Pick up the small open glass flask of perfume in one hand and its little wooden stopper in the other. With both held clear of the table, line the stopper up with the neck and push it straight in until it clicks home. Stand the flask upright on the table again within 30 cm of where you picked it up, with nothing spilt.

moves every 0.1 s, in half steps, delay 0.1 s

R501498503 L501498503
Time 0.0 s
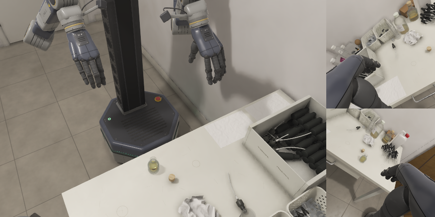C549 R443643412500600500549500413096t515488623i521606624m504606625r487607622l472604602e382644465 L528640410500600500451500587096t515512623i521394624m504394625r487393622l472396602e518644488

hold
Ri501500500r500489501l500498501
Ri502500500m501500500r500458494l502476507
Rm502500500r502436467l506446496
Rm502500500r503447447l507438468
Ri501500500r502475452l504460454
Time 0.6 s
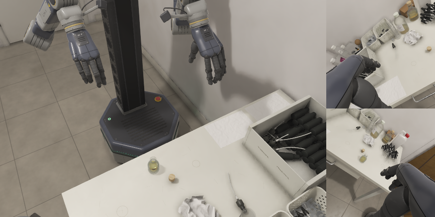C549 R443643412500600500549500413096t515488623i523605624m505606625r488552605l476565606e382644465 L528640410500600500451500587096t515512623i521394624m504394625r487393622l472396602e518644488

hold
Rl501500485
Rr500500498l501500497
Rl501500498 Lm500502500
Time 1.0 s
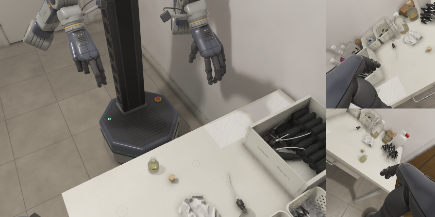C549 R443643412500600500549500413096t515488623i524605624m506606625r490540567l478539564e382644465 L528640410500600500451500587096t515512623i521394624m504394625r487393622l472396602e518644488

Rr500500499 Li498500500m500519499r500511501l500502501
Rl500500498 Li496500500m500544485r500542494l502524507
Rl500500498 Li495500500m501556462r502564467l506554496
Li496500500m502543456r503553448l507562468
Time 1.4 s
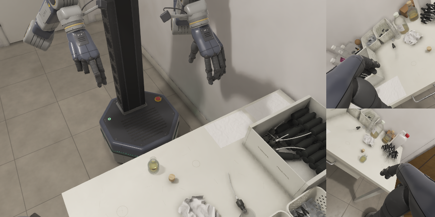C549 R443643412500600500549500413096t515488623i524605624m506606625r490540566l478539561e382644465 L528640410500600500451500587087t515512623i518395624m504426619r487420621l473409608e518644488

Lm502520467r502525452l504540454
Lm501505486l502514464
Lm501501493
Lm500500495r500500498l501500497
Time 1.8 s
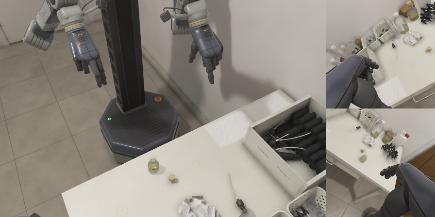C549 R443643412500600500549500413096t515488623i524605624m506606625r490540566l478539560e382644465 L528640410500600500451500587071t515512623i515395624m506457579r490460568l478462565e518644488

R501504503 L501504503r500500499l501500498
R500516504e500518500 L500518504l501500498e500518500
R499532504e499534497 L500534504e500536500
R499544502e501544503 L501544503l500500498e500544500
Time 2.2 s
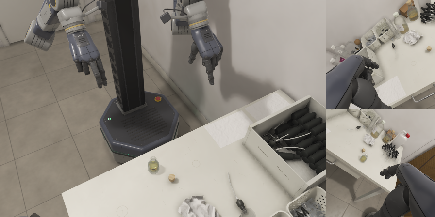C549 R443646412500600500549500413096t515488623i524605624m506606625r490540566l478539560e382648466 L528644410500600500451500587072t515512623i515395624m506457574r490460566l479462562e518649488

R502548501e505546509 L502548501e500544504
R501544503e504544506 L501544503e500542504
R500540504e501540503 L500540504l500499499e500540500
R500536504e499538497 L499536504e501538498
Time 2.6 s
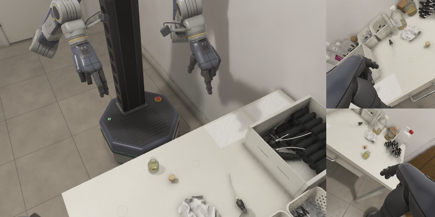C549 R443657412500600500549500413096t515488623i524605624m506606625r490540566l478539560e382658467 L529654410500600500451500587072t515512623i515395624m506457574r490460566l479462561e518658489

R501534503e497536492 L499532502e500536496
R501524503e494528483 L502522501e500532489
hold
hold
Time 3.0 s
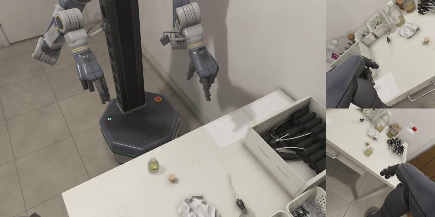C549 R443663412500600500549500413096t515488623i524605624m506606625r490540566l478539560e381664465 L528661410500600500451500587072t515512623i515395624m506457574r490460566l478461560e518664488

L500498504
hold
hold
R503502497t500505501i500492501m500495500 L501502498497500503500t500495501i500510501
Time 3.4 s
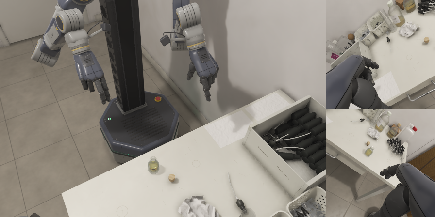C549 R443663412500600500549500413096t515488623i524605624m506606625r490540566l478539560e382664465 L528660410500600500451500587072t515512623i515395624m506457574r490460566l478461560e518664488

R505502493t500512501i500485501m500488500 L500506496493498508500t500488501i500517501
R511504487501502498500i500486501m500488500 L497510490488496515500i500516501
R517506479501504498500t500513500i500489500m500488500 L495512485484496519500t500487500i500513500
R524508471501506496500t500513500i500490500m500488500 L495516481480496522500t500487500i500514500
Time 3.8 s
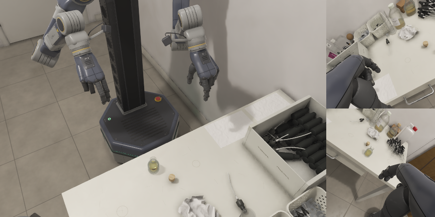C549 R445664409501600501548500412079t515499624i524591626m506595625r490540566l478539560e383664462 L527662408492599493450502586052t515501624i515411625m506457574r490460566l478461560e518666491

R529510464501506496500t500507500i500496500m500489500 L495520479479494526500t500486500i500513500
R531512459501506496500t500507500i500496500m500495500 L495518479478494528500t500487500i500505500
R533512455501506496500t500501500i500499500m501500500 L493518480478494528500t500489500i500505500
R535512454502508494500t500513499i500493499m500496499r500500499l501500498e514490460 L493520480477494525500t501489499i501512498m500500499r500500499l501500499
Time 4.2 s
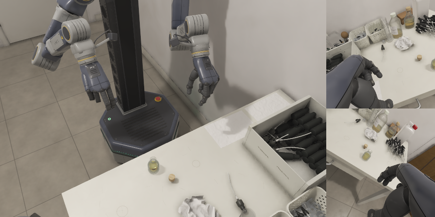C549 R451667400503600503544501410060t515509624i524584626m506584625r490540566l478539560e386662454 L525666402473594477445505584030t515486624i515424625m506457574r490460566l478461560e517670496

R535512454502508494500t500502500i500499500m500498500r501500500l501500499 L494520478477494525500t500501500i500503500m500500501l501500500
R533512455502506494500t501514499i500494500m500492499r500500499l501500498 L494520478478494528500t500499500i500502500m500500501
R535514456502506494500t500496500i500502500m500500501r500500501l500500501 L494520478478494528500t501480496i502517496m500500498r500500498l500500498
R535512454501508496500m500501500 L493520480477494525500t499498500i499498500m500499500r500500501l499500500
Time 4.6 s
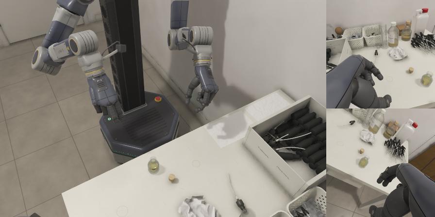C549 R458669391507600505540502408050t515516624i524581625m506581625r490540566l479539559e389661447 L523670397458583463441506581024t515482624i516429625m506457574r490460566l479461560e516673501

R535512454501508496500l500500501 L493520480477494525500i499495501m500499500r500500501l500500501
R535512454500508494500e521488468 L494522478477494525500m500500501l500500501
R535512456500508494500e521486469 L492522477476492527500t500505501
R533514455501506496500 L492522477478492528500
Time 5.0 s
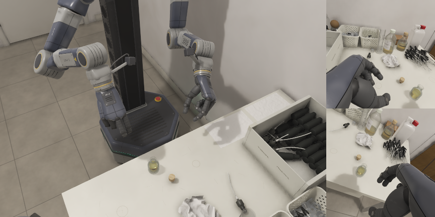C549 R466673380511599507535503406055t515512624i524582625m506582625r490540566l479539560e394658440 L521674391445566448436507577021t515478624i515428625m506456574r490460566l478461560e515676507

R533514455501506496500 L492520477478494528500
R537516456502508494500 L492520477477494525500
R536518458502508494500 L491520479477494525500
R531520465501506496500 L491520479479494526500
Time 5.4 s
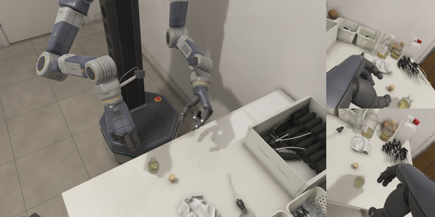C549 R474676369515599508530504405055t515512624i524582625m506582625r490540566l479539560e400656433 L519678384437543436431506572023t515480625i515427626m506456574r490460566l478461560e515677511

R527522474500506496500 L493520480480494524500
R522522483500504496500 L492516482480496522500
R514520493501502498500 L495514485484496519500e501496487
R512518496501502498500 L494512487487496516500
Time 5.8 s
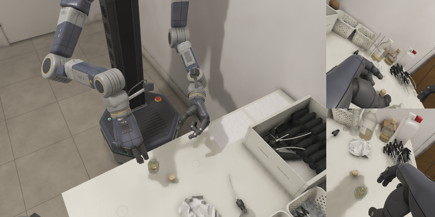C549 R481682362518598509526504403055t515512624i524582625m506582625r490540566l479539560e406655430 L517683378433518428427503568023t515480625i515427626m506456574r490460566l478461560e517676510

R509518499e505500498 L493510486487496516500
R507516503 L494510487487496516500
R505514504 L495506491489496513500
R505510504 L498502495493496508500
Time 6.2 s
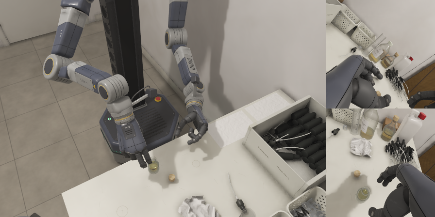C549 R483686361519598510525505403055t515512624i524582625m506582625r490540566l479539560e407656430 L515685375434503425425500566023t515480625i515427626m506456574r490460566l478461560e511674505

L499500497
hold
R501498503
hold
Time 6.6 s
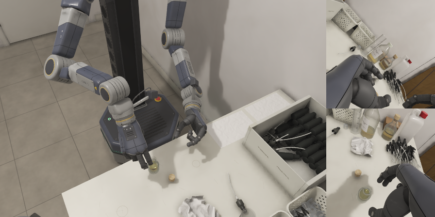C549 R483687361519598509525504403055t515512624i524582625m506582625r490540566l479539560e407656431 L515685374435500424424500565023t515480625i515427626m506456574r490460566l478461560e510674504

hold
hold
L500498504
R500496504 L502498505
L502498505
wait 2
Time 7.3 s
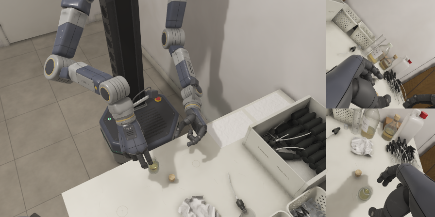C549 R483687362519598509525504403055t515512624i524582625m506582625r490540566l479539560e407656431 L515685375435500424424500565023t515480625i515427626m506456574r490460566l478461560e510674505

R506506502t500503500i500498500m500499500
R512516503t500506500m500498500r500500499
R521528502t501521497i499490499m500491498r500500498l500500498
R526540500500502500500t500504500i500498500m500498500r500500499l500500499
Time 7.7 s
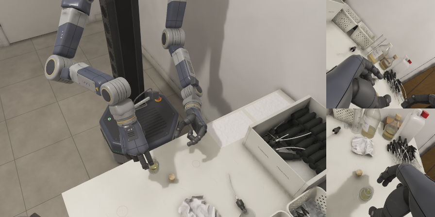C549 R485690362519598510525505403050t515516624i524580625m506581625r490540566l479539560e409657431 L515685375435500424424500565023t515480625i515427626m506456574r490460566l478461560e510674505

R522546498t501517497i499490499m500491498r500501498l500500498
R515542500t499490502i501503501m500502502r500500501l500500501
R508534501m500502501
R503528503e503502503
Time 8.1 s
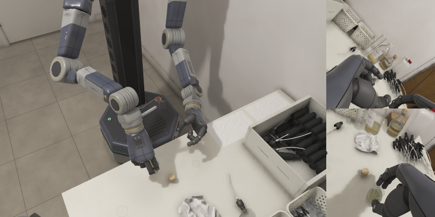C549 R489699361519598510524505403035t515525624i523574625m506575625r490540565l478539559e412659432 L515685374435500424424500565023t515480625i515427626m506456574r490460566l478461560e510674505

R501520503i500502500
R499510502
R501502503
hold
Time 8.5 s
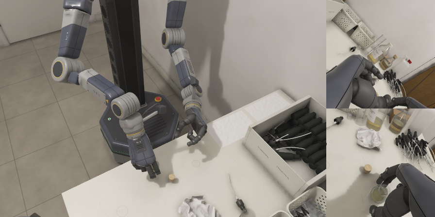C549 R489704361519598510524505403048t514516625i524578625m506579625r490540566l478539560e412659432 L515685375435500424424500565023t515480625i515427626m506456574r490460566l478461560e510674505

R501498503
hold
Rt501506500i500496500m500496500
Rt501507500i500495500m500495500
Ri500495500m500495500
Rt500505500i500495500m500495500
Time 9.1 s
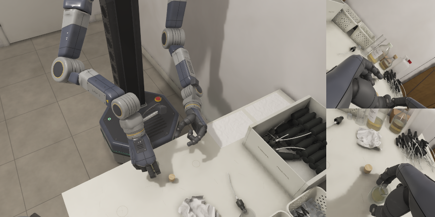C549 R489704361519598510524505403039t515521625i524574625m506575625r490540566l478539560e412659432 L515685375435500424424500565023t515480625i515427626m506456574r490460566l478461560e510674505

Rt500505500i500495500m500495500
Rt500500499i500498500m500499500
Rt500507498i500498499m500498499r500500499
Rt501513497i499495499m500495498r500500497l501500497
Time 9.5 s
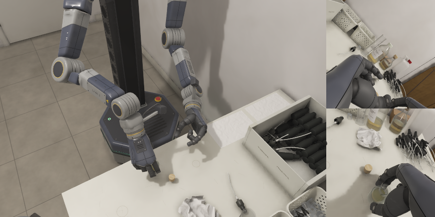C549 R489704361519598509524505403036t515521625i524572626m506573626r490540566l478539560e412659432 L515685375435500424424500565023t515480625i515427626m506456574r490460566l478461560e510674505

Rt501518496i499493498m500493497
Rr500500497
Ri499492498m500492497r500500497l501501497
Rm500492498
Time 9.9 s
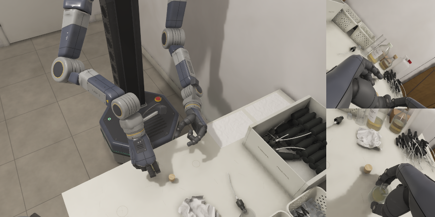C549 R489704361519598510524505403033t515524624i524571625m506572625r490540563l479539557e412659432 L515685374435500424424500565023t515480625i515427626m506456574r490460566l478461560e510674505

Rr500500497
R499496502r500500497l500500498
R499486502
R501472503r500501497l500500498
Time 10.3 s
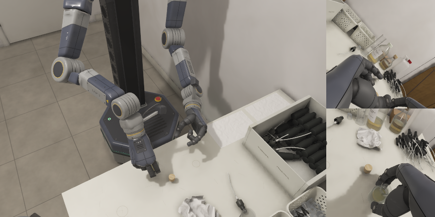C549 R489704361519598510524505403033t515524624i524571625m506572625r490540560l479540554e412659432 L515685375435500424424500565023t515480625i515427626m506456574r490460566l478461560e510674505

R501448503
R501426503500498500500
R507412505500496500500r499501499l500501499e497468469
R515406510500496500500e501462464
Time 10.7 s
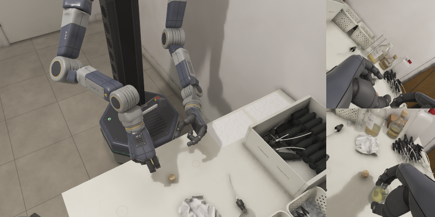C549 R490691361519598510525504403033t515524624i524571625m506572625r490541557l479540552e411655428 L515685374435500424424500565023t515480625i515427626m506456574r490460566l478461560e510674505

R532414521500496500500 L502498501
R554426532500496500500r500502499l500501499 L503496497
R570446541499494502500 L505496493
R580460547500494500500 L506498491497502501500
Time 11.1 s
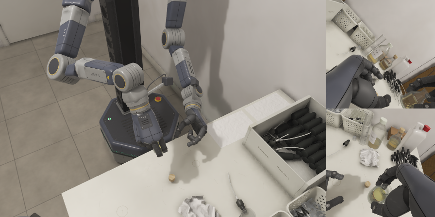C549 R499673366519598510528504404033t515524624i524571625m506572625r490542556l478541551e417648422 L515685374435500424424500565023t515480625i515427626m506456574r490460566l478461560e510674503

R582468548500496500500e555476481 L507498492
R580472547500496500500e554472483 L505498493
R573484544500496500500 L502498494
R562500539 L503496499
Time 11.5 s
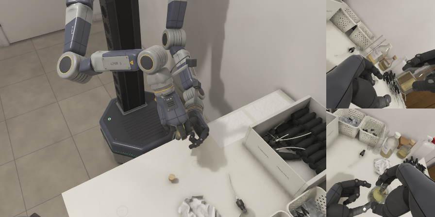C549 R517667376518598511532504405033t515524624i524571625m506572625r490543556l478542551e429643418 L516685371434499425425500566023t515480625i515427626m506456574r490460566l478461560e511672500

R539522526 L502498501
R519534512
R505530504
R501518503t503516497
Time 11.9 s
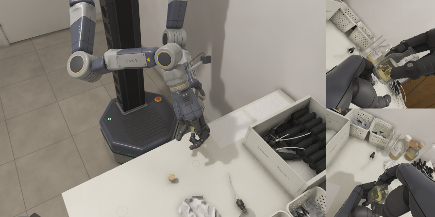C549 R524672380518598511532505405033t515524624i524571625m506572625r490543556l478542551e433645420 L517685371434499425425500566023t515480625i515427626m506456574r490460566l478461560e511672500

hold
R499500504
hold
hold
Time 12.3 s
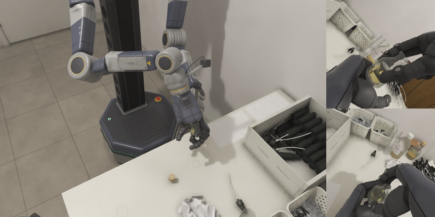C549 R524674380518598511532505405033t516524625i524571625m506572625r490543556l478542551e433646421 L517685371434499425425500566023t515480625i515427626m506456574r490460566l478461560e511672500

R499500502t500516496 Lt500495500i500504500
R501502503499500502500 Lt500494500i500505500
R502506501 Lt500494500i500505500
R502508501499500504500 Lt500495500i500506500
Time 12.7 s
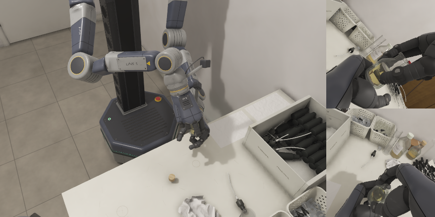C549 R524675380517598511532505405033t516524625i524571625m506572625r490543556l478542551e434646421 L517685371434499425425500566017t515475625i515431626m506456574r490460566l478461560e511672500

R499508502500500504500 Lt500495500i500505500
R499506504 Lt500495500i500506500
R499504504499500502500 Lt500496500i500506500
Lt500496500i500506500
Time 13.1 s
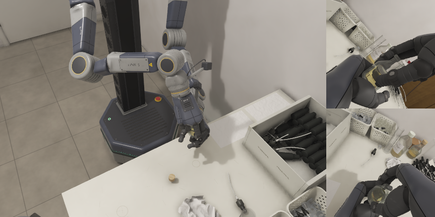C549 R524677380515598511532506405033t516524625i524571625m506572625r490543556l478542551e434646421 L517685371434499425425500566009t515470625i516436626m506456574r490460566l478461560e511672500

Lt500495500i501506500
Lt500495500i501506500
Lt500501500i501506500
Li500505500
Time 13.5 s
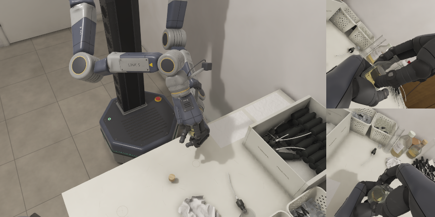C549 R524677380515598510532505405033t516524625i524571625m506572625r490543556l478542551e434646421 L517685371434499425425500566001t515466625i516443626m506456574r490460566l478461560e511672500

Lt501493498i501507498r500500499
Rt502517496m499492498 Lt501484495i502512494m500500497r500500497l501500497
Lt502479493i503517492
Lt501486495i502509495m500500497r500500497
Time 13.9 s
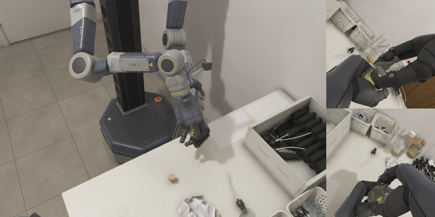C549 R524677380515598511532505405033t515524625i524571625m506572625r490543556l478542551e434646421 L517685371434499425425500566000t515462623i517450624m506456573r490460564l479461558e511672500

Lt501491497i501505498m500500497r500500497l501499497
Lt501492498m500500497
R499500504 Li501506498m500500497r500500497
Lm500500497r500499497l500500498
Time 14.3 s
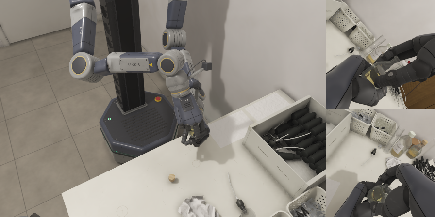C549 R524677380515598510532505405033t516524625i524571625m506572625r490543556l478542551e434646421 L517685371434499425425500566000t515460623i517449624m506456570r490460561l479460555e511672500

Lt502491497i501507497m500500497l500500498
Li501508497m500500497r500499497l500500498
Lt502490497m500500497l500499498
Rt500517495 Lm500500497r500499498
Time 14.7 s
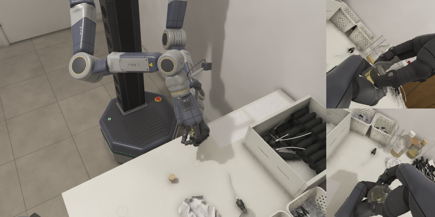C549 R524677381515598510532505405033t516524625i524571625m506572625r490543556l478542551e434646421 L517685371434499424424500566000t515460623i517449624m506456567r490459558l479460553e511672500

Rt500513497i499494499m500493498 Lm500500497
R499498502t500504499i500498499m500498499 Lt502489496i502509496r500499499l500499499
Rt500499500i500501500m500501500 Lm500499498r500499499
Rt500498500i500502500m500502500
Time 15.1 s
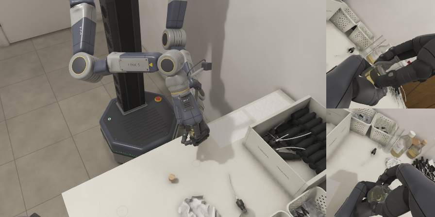C549 R524677381515598510532505405033t516524624i524572625m506573625r490543556l478542551e434646421 L517685371435499424424500565000t515460623i517450624m506455564r490458557l478459551e511672500

R499498502t500497500i500503500m500503500
R499492502t500496500i500504500m500504500 Lt502489496i500510496r499499500
R495486502t500493500i500506500m500505500r500498504l500498504
R478474496i500504500m500503500r500499504l500499503e485488490 Li501510496
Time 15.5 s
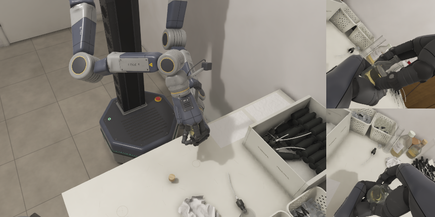C549 R524676380515598511532505405042t516520624i524576625m506577625r490543556l478542551e434646421 L517685371434499424424500566000t515460623i517449624m506455563r490457556l478458551e511672500

R459468488t499496500i500501500r500498507l501498506
R440474483498502493500m501500500
R427490478498504484500r500500504l500500503
R429506472497504475500r500500502l500500502
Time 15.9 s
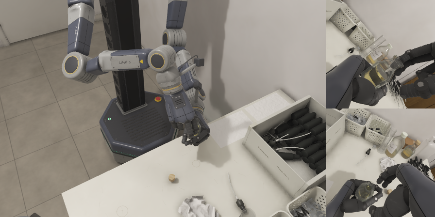C549 R513671377519598509531503405049t515515625i524578625m506579625r490540563l479539557e423649422 L517685371434499425425500566000t515460623i517449624m506455563r490457556l478458551e511672500

R437516469497506469500r500500502l500500502e430552548
R447526466496508466500e441552556
R455534463494508465500r500500502
R462540459494508465500
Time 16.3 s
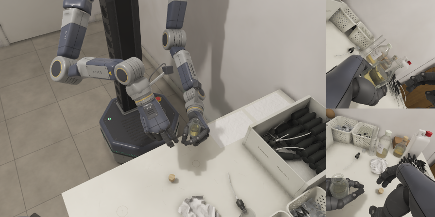C549 R502674370539592506527495404049t515515625i524578625m507579625r490541565l478539559e412657430 L517685371434499425425500566000t515460623i517449624m506455563r489457556l478458551e511672500

R469544458496508466500
R473548459496508466500
R474550462496508466500
R479550466494508467500
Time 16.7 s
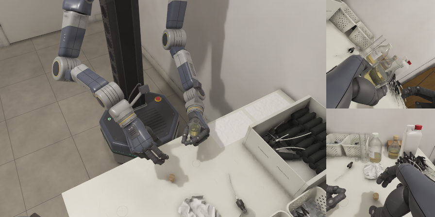C549 R496684360562579501519486403049t515515625i524578625m507579625r490541566l478539559e407666443 L517685371434499425425500566000t515460623i517449624m506455563r490457556l478458551e511672500

R486550471495508468500
R495546481496506473500
R502538490495506479500e507504505
R504528500497506486500
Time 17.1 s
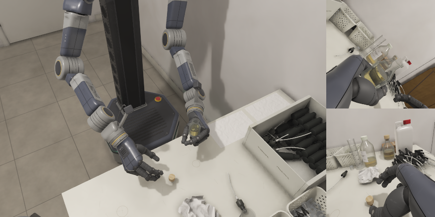C549 R493695353580560494508479403049t515515625i524578625m507579625r490541566l478539559e408669447 L517685371434499425425500566000t515460623i517449624m506455563r490457556l478458551e511672500

R504516501498502493500
R503504503499500497500
hold
hold
